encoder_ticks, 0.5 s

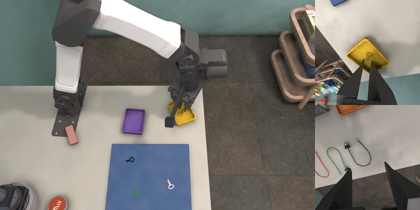R joints 1 24 76 80 91 3, 398 -294 118, 1 -2 -100, 3 100 -2, 75. L joints -4 18 104 51 99 59, 406 312 25, 9 17 -98, -90 45 -1, 16. Camera 392 -133 779, -7 51 -86, 100 9 -3
2062,2324,2910,2953,3085,2080,75,2005,2258,3234,2632,3176,2723,16

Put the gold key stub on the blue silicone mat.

2062,2324,2910,2953,3085,2080,75,2005,2266,3243,2614,3179,2725,16
